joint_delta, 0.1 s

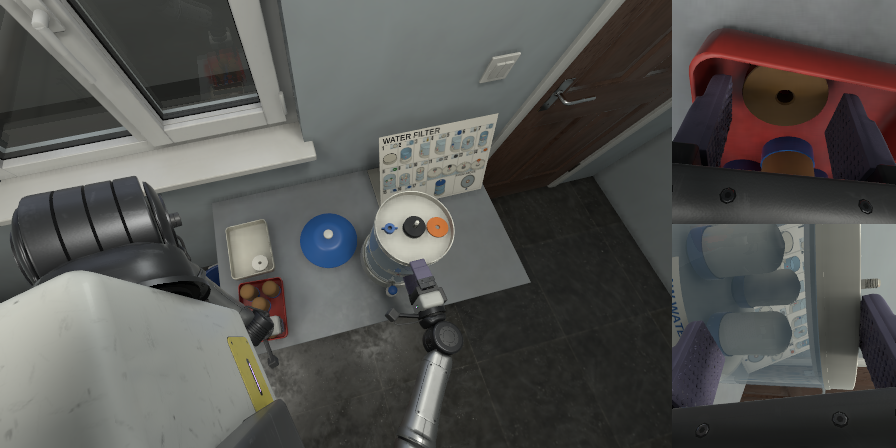R joints 11 5 -37 70 101 -40 -9, 447 82 1056, 27 95 -17, 5 17 98, 94. L joints -21 28 -59 82 -7 -49 140, 13 176 816, 0 0 -100, -95 31 0, 66. Torso joints 697. Base. Head 60 69. Camera 188 48 1820, 18 31 -93, 87 -50 0

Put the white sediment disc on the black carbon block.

R499503496501492506506500 L480539497602502439506500 E499500
